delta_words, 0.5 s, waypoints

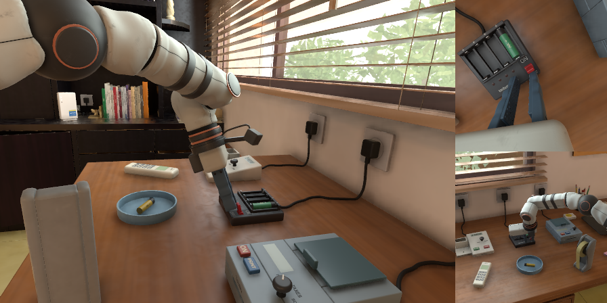R 14 244 500, 36 92 -14, -3 -14 -99, 24. Camera 283, 1 27 96, 100 -4 0

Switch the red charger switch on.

R right 8 tipnear 4 ccw 13 open 1
